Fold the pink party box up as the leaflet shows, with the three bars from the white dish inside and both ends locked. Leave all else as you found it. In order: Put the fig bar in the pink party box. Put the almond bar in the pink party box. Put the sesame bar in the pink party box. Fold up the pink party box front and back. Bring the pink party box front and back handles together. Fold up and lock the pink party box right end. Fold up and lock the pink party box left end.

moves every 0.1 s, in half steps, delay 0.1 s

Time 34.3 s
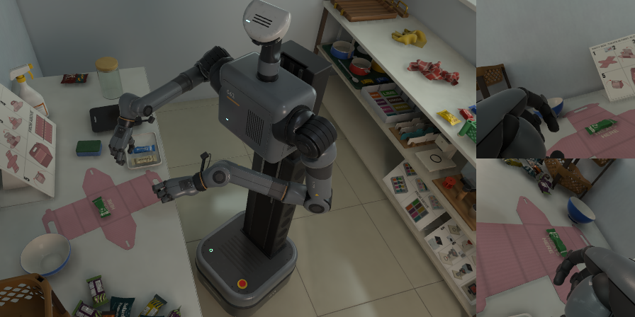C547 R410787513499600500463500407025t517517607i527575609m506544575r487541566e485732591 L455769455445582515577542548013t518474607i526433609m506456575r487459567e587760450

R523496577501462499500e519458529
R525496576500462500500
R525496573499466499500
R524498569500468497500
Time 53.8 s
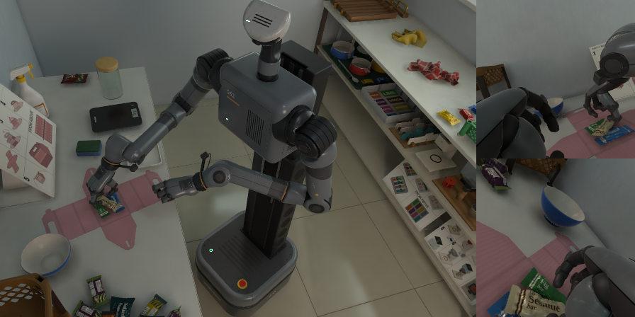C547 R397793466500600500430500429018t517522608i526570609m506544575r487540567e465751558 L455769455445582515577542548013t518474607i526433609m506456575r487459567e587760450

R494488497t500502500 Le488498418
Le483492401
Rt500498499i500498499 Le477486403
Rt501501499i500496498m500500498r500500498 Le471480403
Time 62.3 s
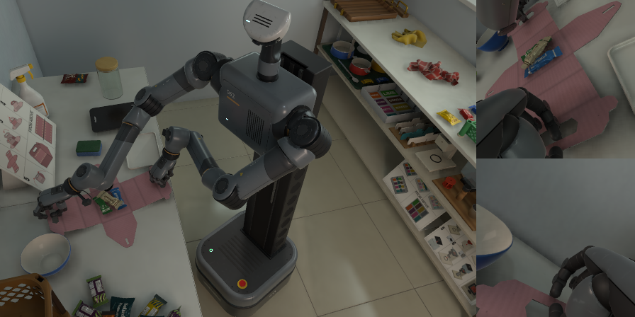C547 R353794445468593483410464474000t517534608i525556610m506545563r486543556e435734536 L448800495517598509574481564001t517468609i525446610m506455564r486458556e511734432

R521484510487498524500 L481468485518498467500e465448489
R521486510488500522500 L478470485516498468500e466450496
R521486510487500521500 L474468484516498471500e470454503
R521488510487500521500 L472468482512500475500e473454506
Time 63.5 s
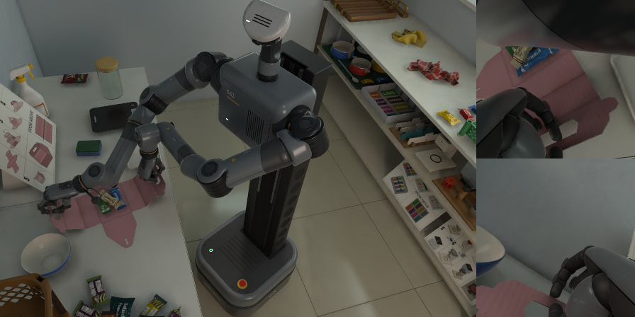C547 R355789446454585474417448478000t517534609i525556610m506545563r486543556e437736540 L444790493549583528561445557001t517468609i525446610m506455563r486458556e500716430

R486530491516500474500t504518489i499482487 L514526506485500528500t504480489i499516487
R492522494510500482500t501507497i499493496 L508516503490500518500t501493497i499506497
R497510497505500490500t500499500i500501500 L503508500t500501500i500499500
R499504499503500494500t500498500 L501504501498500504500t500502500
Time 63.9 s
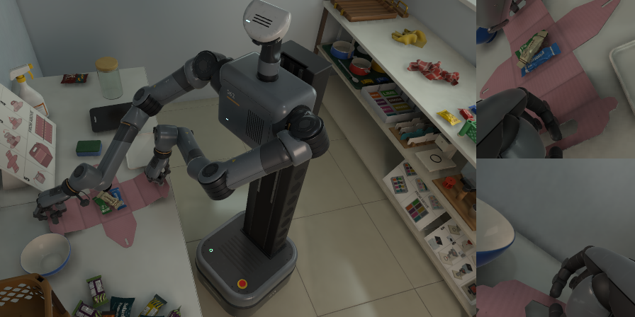C547 R353796445472595485409469474000t517534609i525556610m506545563r486543556e434732533 L447796494530594517571466562001t516468609i525446610m506455563r486458556e501718429

R499502499503500497500t500497500i500502500 L501504501498500504500t500502500i500497500
Rt500496500i500503500 Lt500503499i500496500
R500502497501500499500t500495500i500506500m500499504r500499503 L501502501499500501500t501506499i501491499m500501505r500501505
Rt500493500i501509499m500498507r500497506 L501502501499500501500t501507500i501490499m500500506r500503506
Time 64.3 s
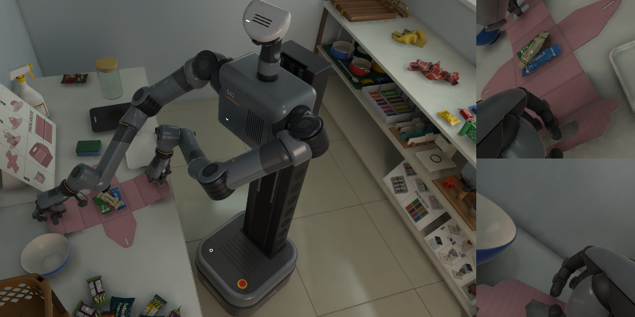C547 R352797445475596486408472473003t517532609i525558610m506545563r486543556e433732532 L447797494528595516571469563004t516470609i525444610m506455563r486458556e501718429

R500498500500500497500t500495499m500498508r500498507 L500500500497500503500t501503499m500500506r500503507
R503486503500498497500t500498499i500504499m500500506r500498507 L499484499498500504500m500500506r500501506
R507472507503498497500m500501505 L496470498497502506500t500498499m500500505
R507470516506494492500r500500503 L499468501494508514500m500501505r500499503
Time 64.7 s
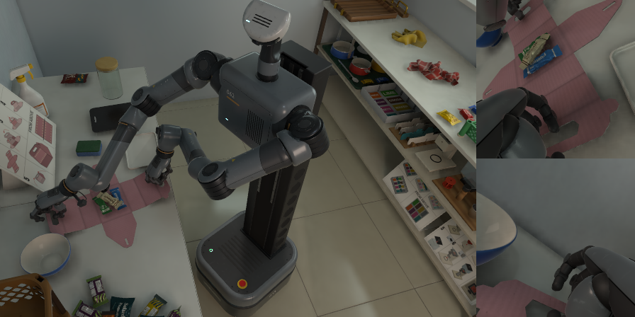C547 R353796445477596487408474472012t517526608i526567609m506543571r487541563e433731532 L447796494526596515572471563013t517475608i526434609m506456570r487461564e501718429

R502474523510488485500 L504472507490514521500e499494493
R502476528513484482500m500500501r500500501 L507474510487516527500e504506496
R503476530515482478500 L505474511486516529500e509516497
R505478528515484478500 L507476510486516529500e510520499
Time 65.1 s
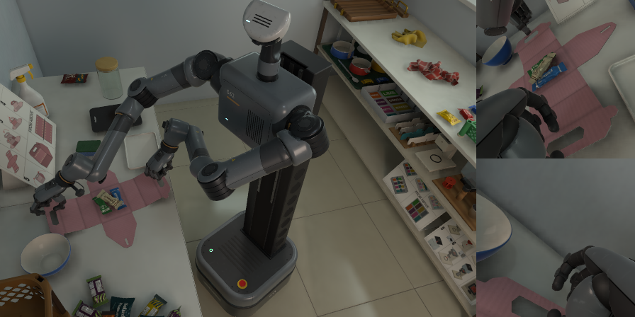C547 R354790449486599492408484464012t517526608i526566609m506544574r487541566e429724538 L447789495513599506580486558012t517474607i526434609m506457575r487460566e501716427

R504478524513486482500 L507480507487514527500e510520499
R502484520509488486500 L506484506490510521500e508516500
R501490513506492489500 L503488506494508514500e506510500
R500494506504496493500 L501494504496504507500e503506500
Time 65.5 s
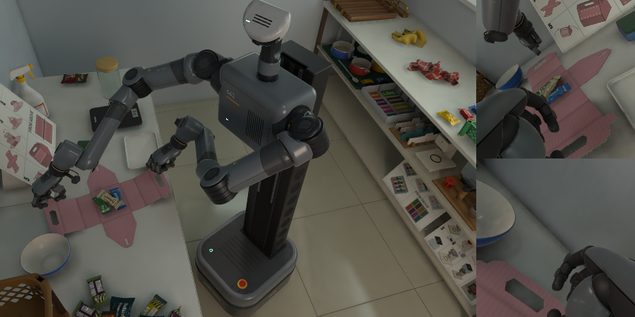C547 R355786455500600500412500453012t517526608i526566609m506544575r487540566e425716541 L447785496494600496586507550012t517474607i526434609m506457575r487460566e502720427

R500498503
L500500500500500500500
hold
hold
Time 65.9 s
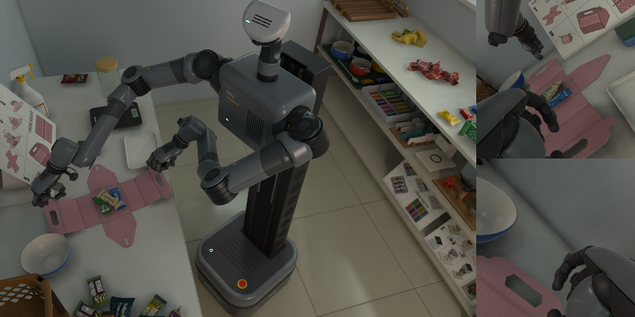C547 R355786456503600502413504452012t517526608i526566609m506544575r487540566e425715540 L447784497491599495587511548012t517474607i526434609m506457575r487460566e503721427

Lt500502504i500496505m500500504r500500501
Lt499513512i501484514m500496520r500501513
Lt499528516i502469516m500474542r500487541
Lt500535511i503469509m500451544r497457553
Lt501527503i502477500m500441529r495439542
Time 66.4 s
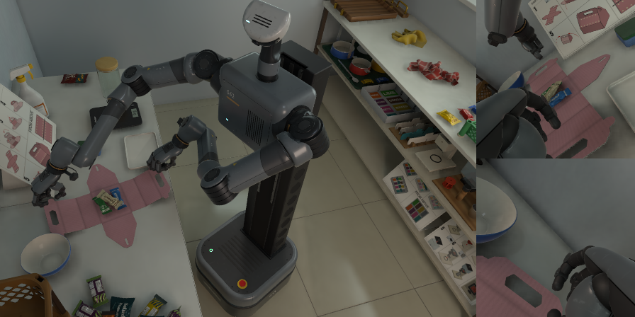C547 R355786456503600502413504452012t517526608i526566609m506544575r487540566e425715540 L447784497491599495587511548033t516485619i527417624m506453595r487461581e503721427

Li501490497m500464511r496449517
Lt500505498m500480500r498473502
Lm500492500r499486497
Lt500501500m500494499
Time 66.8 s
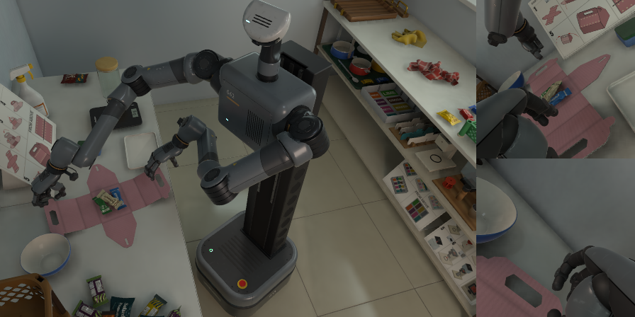C547 R355786456503600502413504452012t517526608i526566609m506544575r487540566e425715540 L447784497491599495587511548096t517512622i529397624m506399625r483401623e503721427

Ri500500501
Rt500496505i500506507m500500506r500500502
Rt499484514i501519515m500506525r501498517
Rt500472515i503532514m500530544r499518544
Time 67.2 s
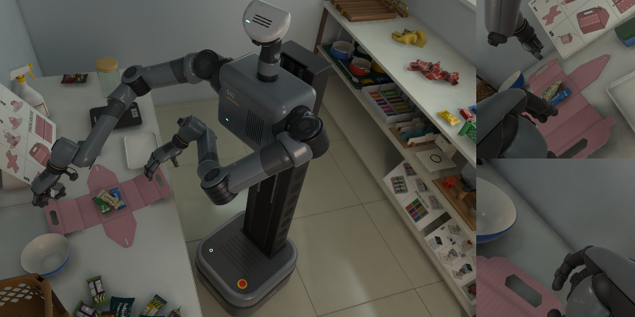C547 R355786456503600502413504452013t517526608i526568611m506544576r487540567e425715540 L447784497491599495587511548096t517513622i529397624m506393624r482393621e503721427

Rt501469510i503529508m500552542r497549552
Rt501475502i502521500m500553526r495565537
Rm500533509r496546514
Rt500494498m500519500r498525500
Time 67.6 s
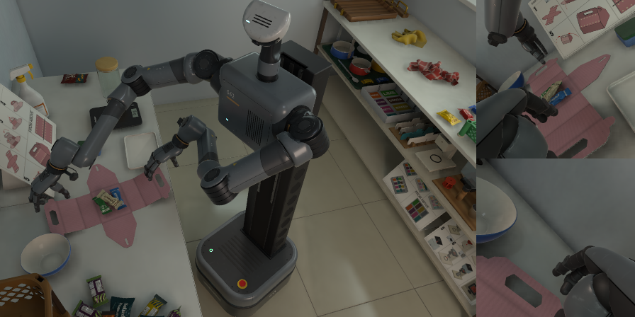C547 R355786456503600502413504452085t517493623i529602625m506588624r485579622e425715540 L447784497491599495587511548096t517513622i529397624m506393624r482393621e503721427

Rr499511498
hold
Rt500499500
hold
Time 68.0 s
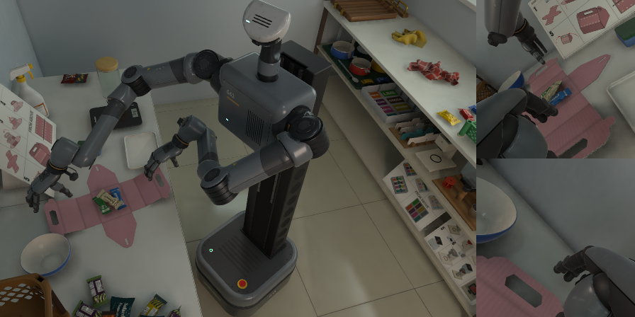C547 R355786456503600502413504452096t517488622i529606624m506606625r482606621e425715540 L447784497491599495587511548096t517513622i529397624m506393624r482393621e503721427

hold
hold
R496502501502500496500t500502500i500499500m500499500r500498500 L500500500494506514500t500499500i500498499m500501500r500501500e511516497
R493506504506500492500t500507502i500496501m500497500r500496500 L501502501491514528500t500498501i500499500m500502500r500502500e521532496
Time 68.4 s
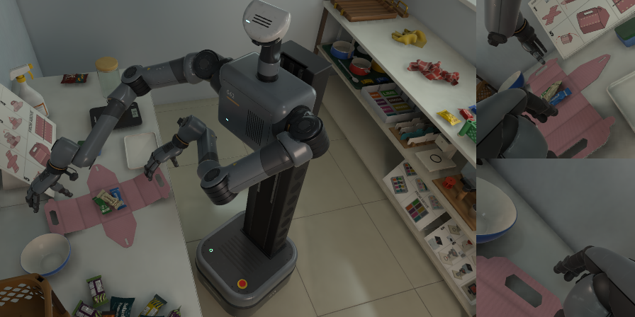C547 R355786456503600502413504452096t517487622i529606624m506607624r482607621e425715540 L447784497491599495587511548096t517513622i529397624m506393624r482393621e503721427

R491506503507500490500t500501500i500499500m500499500 L503504503488516534500t500496501i500501500r500502500e527540496
R491508503506500489500t500503501i500500499m500497500 L503504503488516534500t500492502i500502500m500504500e527540499
R490506504506500489500i500502499m500496500r500498500 L504504504489514532500t500494502i500502501r500501500e530538499
R490506507506500489500t500504501i500501499m500497500r500497500 L501504504489514532500t500498500r500502500e530538499
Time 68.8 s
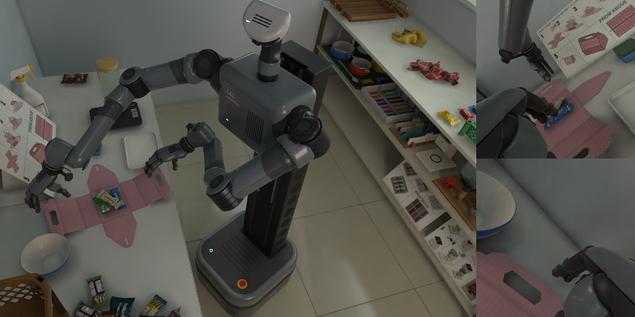C547 R354787456509599505413511452095t517491623i528599626m506605624r482603621e424714536 L447784497471595490587530539096t517510623i529398625m506395624r482395621e508728427

R491506505506500492500t500505501i500503499m500499500r500497500 L501504504488516534500t500502500i500499500r500503500e531536498
R491508505506500492500t500511502i500501500m500499501r500496500 L501506501488516534500t500501500i500501500r500503500e531534498
R491506503507500490500t500502500i500501498m500496500 L501506501488516534500t500501500m500502500e531532498
R490508504506500489500t500502499m500495500r500495500 L501506501489514532500t500497500i500502500m500503500r500503500e531530501
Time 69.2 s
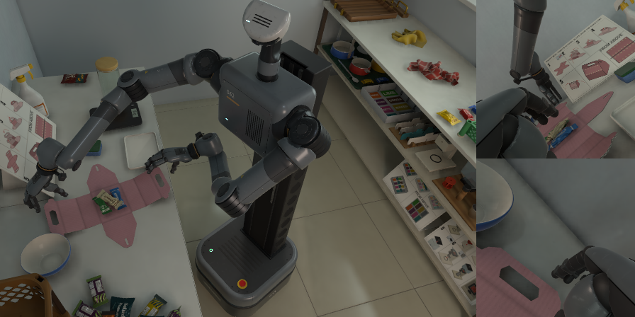C547 R352788458517598509414519453088t517495624i528597626m506602624r483600621e423714531 L446785498448584486580554525092t517507624i529399625m506398624r482398621e514736426

R494512503504500493500 L500510503492512524500t500497501m500501500r500503500e524522502
R497514503502500496500t500503499i500497499m500495500r500495500 L500516500495508515500t500488502i500505501m500503500r500505500e517516503
R499518501501500499500i499495500m500495500r500496500 L499522499t500497500i500503500m500505501e515514505
R500522500t500509501i500494501m500497500r500495500 L499524499500500503500t500494501i500503501m500503501r500504500e515516507
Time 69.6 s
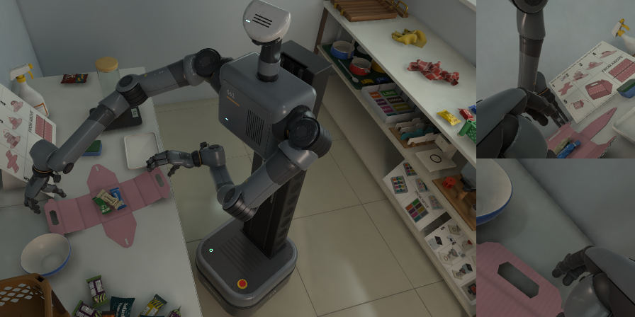C547 R351791459524596513416527453081t517499623i528597624m506597624r483595621e423714524 L446787498430570486569571513086t517503625i528401625m506400624r483402621e520741427

R501524499t500522500i499488501m500493500r500496500 L499526499t500484500i499509501m500506500r500503500e515516507
R501522501t500505500i500495500m500496500r500496500 L499524496t500501499i500502500r500505500e517514506
R506516503m500495500r500496500 L493518493i500504498r500505500e514510503
R511510503t500499500i500501500r501494500 L485512490t500507498i500499498m500505500r501506500e511508500
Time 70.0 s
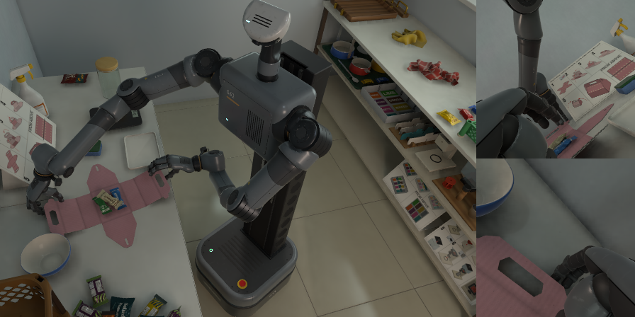C547 R351796459524596513416528454057t517514624i527586625m506590624r484590621e424716522 L445792498429569486568572513066t517491625i528409626m506406625r483406621e523744428

R514504506t500511499i500496500m500496500 L481508488t500501499i500501499m500505500r500505500e509506497
R515500507t500503500m500496500r500496500 L479506487t500498499i500505500m500505500r500504500e506504497
R515492507m500495500r500497500 L478498485t500496500m500503500
R513482507t500499500i500500499m500499500r500497500 L479488487t500495500
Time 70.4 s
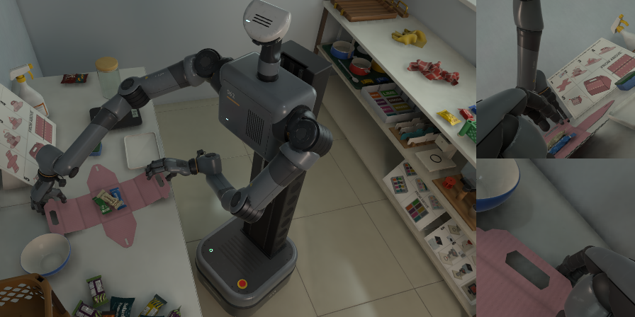C547 R354797460524596513416527454052t517517623i527584625m506586624r484584621e424717526 L441794495429569486568572513068t517495624i528410625m506412625r484413621e525746428

R510474507t500508500i500497500m500499500r500496500 L479476490t500486500i499507500m500504500
R510468505t501515498i500494499m500498499 L480470491t500485499i499508500m500505499r500505500
R511466506t501522496i499489499m500495499 L481470488t500492500i500504500m500503500r500503500
R513466505497500503500t501515496 L481472488t500503500i500498500m500499500r500501500
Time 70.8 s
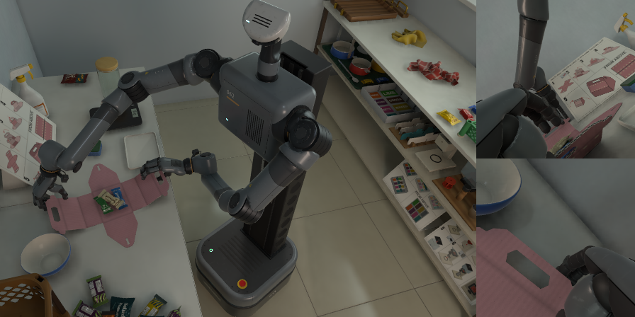C547 R356792461524596513416527454045t517521623i527581625m506584624r484580621e424715532 L437790493429569486568572513051t517485624i527418625m506416624r484414621e523744426

R514470506497500506500t499489502i500499501m500495501r500498500e496480537 L479474490500498500500t499515500i501490500m500493500r499493500
R514472506494500506500t499485503i500501501m500496501r500497500 L479474490500496500500t499507500i500498500m500501500r500500501
R513474507491498503500 L479474490500496500500t499510500i500495500m500496500r500496500
R511478509489496500500t500496500i500500501r500498500 L482478490500496500500m500499500r500499500
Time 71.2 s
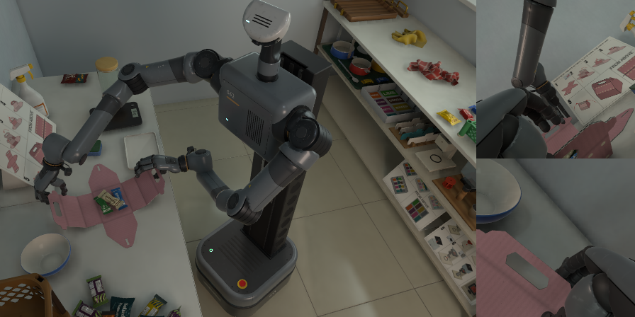C547 R358786462521597512415524453033t517527622i526576624m506579624r485579621e423711539 L433785491430569486568572514061t517491624i527414625m506413624r484413621e522742424

R510480510486496500500t500502500i500499500r501494500 L483480491500496500500t500511499i501492500m500491500r499492500
R510480510486496500500t500508499i500496499m500499499 L483480491499496501500t500505500i500497500m500497500r500497500
R510482510486496497500t501514497i499492498m500497499 L485480493499494501500t500508499i501493500m500493500r499493500
R510482510485496495500t501516496i499491498m500496499 L485482493500494500500i500497500m500497500r500497500e490492504
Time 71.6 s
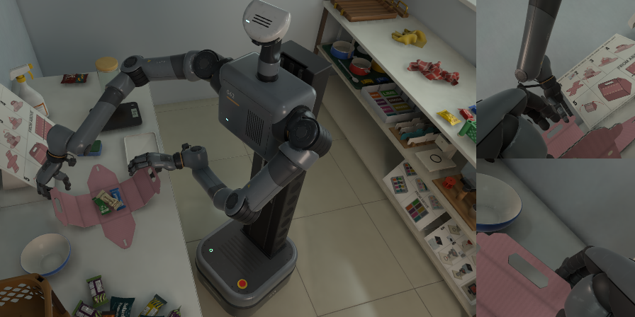C547 R361781464520598502416518449038t517521623i526576625m506576624r485573621e424708547 L429780488430569483568572516078t517502623i528409625m506408624r483408621e521741424

R511486509483494497500t502518495i499489498m500495499 L485482493501494501500t500509499i501491500m500491500r499491500
R510486510482494495500t501509498i500494499m500497499 L485480490500494500500t500503500i500497500m500496500r500497500
R512486513479494492500m500499500 L483480488500492500500t501506498i500495500m500492500r499493500
R517482515476492492500t499500501i500497500m500497500r500499500 L479478487501490499500t501502499i500497500m500497500r500497500
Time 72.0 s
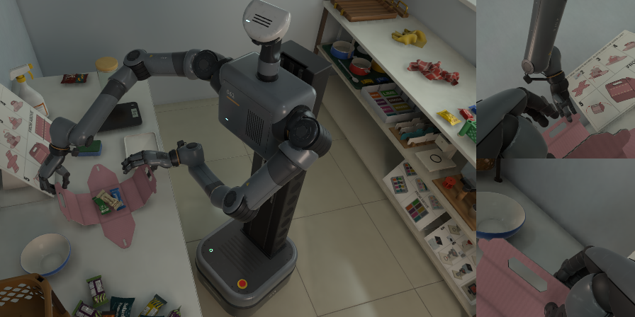C547 R363778465522597493418514444014t518538619i525567623m506572623r485571621e425706554 L426776487430569481566572519092t516511622i528402625m506402625r483402621e519740425

R522480520473488489500r500496500 L475474485500488497500t501506497i501493498m500492500r499493500
R526480522471486486500t499499501m500496500r500495500 L472470482500488497500r499494500
R530480526469486485500t500503499i500496499m500497500 L467472479500486497500t500501499
R539482529469486482500t500501500i500498500 L462474475502484496500t500496502e480486516
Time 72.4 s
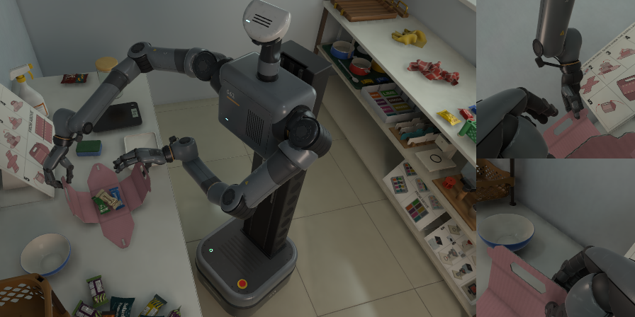C547 R368774469531592475425508435010t518540620i525565623m506568623r486568621e428703562 L420770483434571475566571525096t517518619i529398625m506394625r482395621e517739427

R547486532469484482500t499487504i500503502m500500502r500501500 L456476471504482493500t500493503e467470512
R554490534472484482500i500505502 L449480466506482489500t501491504e457456507
R558496536479486484500i500505502m500500501 L442488464509490483500t501491503e456448500
R557500534486488485500 L440494466512496481500t501492502e461446493
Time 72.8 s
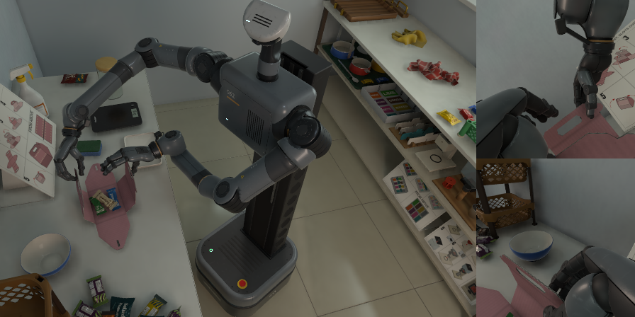C547 R378770475545580460433501426019t517532623i525567625m506567625r486567621e433704571 L411766477441575469566566535096t517514621i529398625m506393625r482393621e511733430

R536500521 L462496478507500487500e476466495
Ri500499500 Lt500496501e492488497
Ri500498499 L501500499500500500500
L501500499t499499500
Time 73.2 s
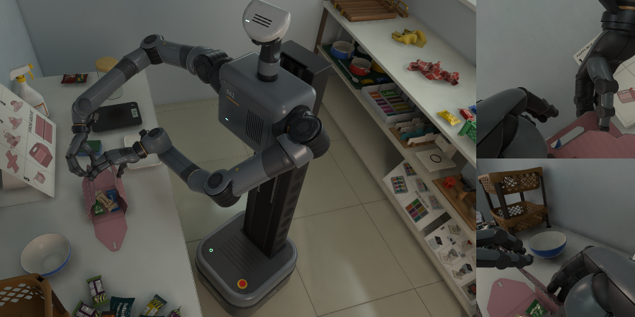C547 R386770480551575458437500423025t517527624i526569625m506567625r486568621e437703575 L403765472449582473572558539095t518508623i529398625m506393625r482393621e505726429

Lt499501499
hold
hold
hold
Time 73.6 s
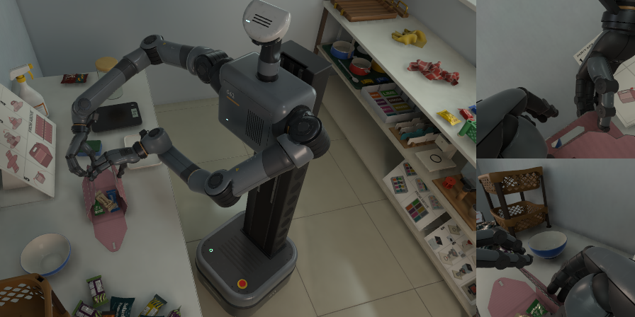C547 R386770480552574458437500422024t517527624i525567625m506567625r486568621e437703575 L403765472449582472571558540096t517508622i529398625m506393625r482393621e506726429

Lt500498501
hold
hold
Lt500499500
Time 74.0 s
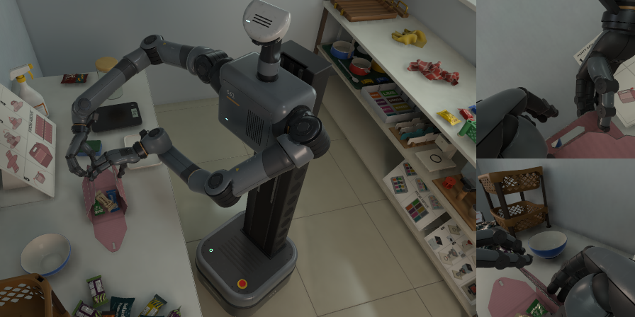C547 R386770480552575458437500422024t517527624i525567625m506567625r486568621e437703575 L403765472449582472571558540096t517509622i529398625m506393625r482393621e506726429

hold
Lt500500499
hold
hold
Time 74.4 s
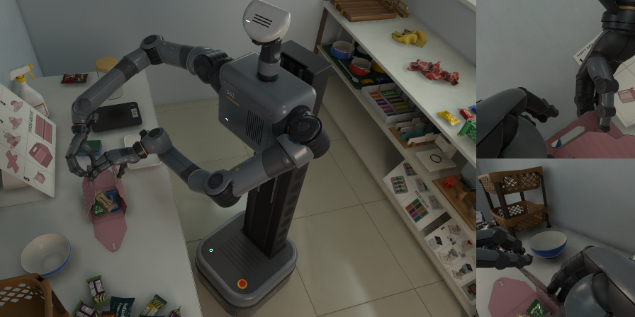C547 R386770480552574458437500422024t517527624i525567625m506567625r486568621e437703575 L403765472449582472571558540096t517508622i529398625m506393625r482393621e506726429

Lt500499501
hold
hold
hold
Lt501499500
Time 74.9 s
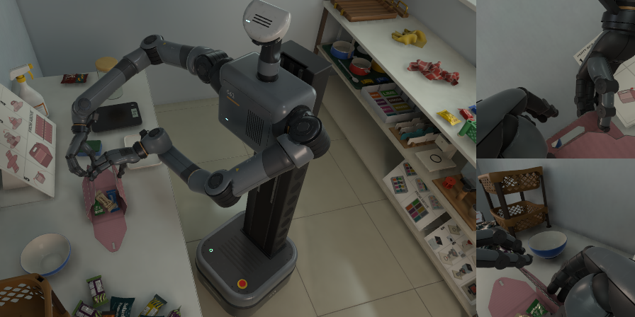C547 R386770480552575458437500423024t517527624i525567625m506567625r486568621e437703575 L403765472449582472571558540096t517508623i529398625m506393625r482393621e506726429

L500500500t501500499
hold
hold
hold
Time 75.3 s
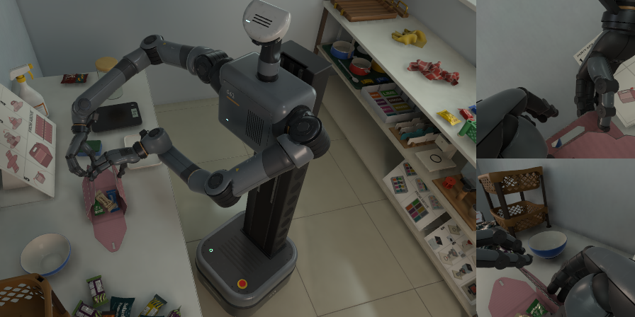C547 R386770480552575458437500423024t517527624i525567625m506567625r486568621e437703575 L403765472449582472571558540096t518508622i529398625m506393625r482393621e506726429

hold
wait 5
R490500495 L490500495
R482500492 L479500492500500497500t500500501e489482503
R485502493 L476504492506506486500e482468492
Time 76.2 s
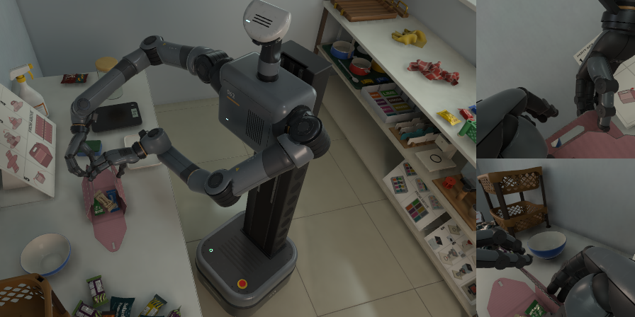C547 R385770479552575458437500423024t517527624i525567625m506567625r486568621e436704575 L402765472449582472571558539096t518508622i529398625m506393625r482393621e505726429

R494502497 L479508495511514476500e482460481
L483510497515516472500t500499500e485458478
L484510498515516469500t500496500i500498499m500503500r500503500e485458484
L487512498515510469500e483458494
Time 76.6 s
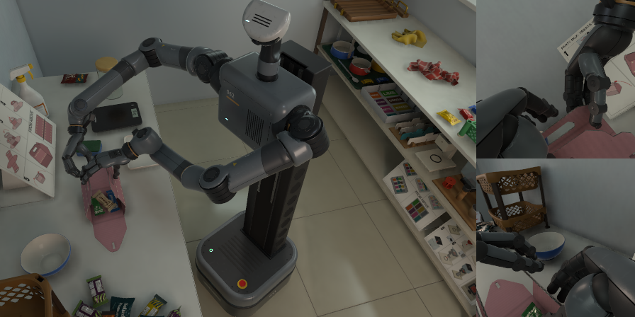C547 R383770478552574458437500422024t517527624i525567625m506567625r486568621e436705573 L398767471462591483584541536096t518509622i529398625m506393625r482393621e502718426

Ri500499500 L492514500512504469500t499495501i500501500m500505500r500505500e482458504
L494516500512502469500i500499499e480462511
L496514498512502469500t499494503i500501499m500505500r500504500e484468515
L499508499509500480500i500498499r500503500e487472512
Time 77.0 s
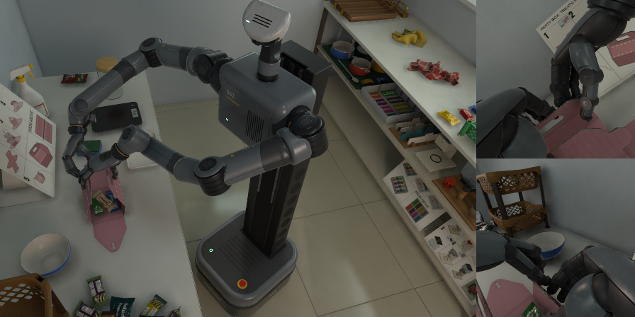C547 R383770479552574458437500422024t517527624i525567625m506567625r486568621e436705573 L397771471484599494592517536088t517505623i528402626m506398625r482398621e498710427

R499498501 L499502499503500492500t500496502i501494499r500501500e491476505
R495490510 L499502499502500496500t500501500i501494498m500500501r500505500
R491478522 L499500499t500498500i500499500m500501500e494486503
R486474532 L500498500501500499500t500494500m500502500e494484503
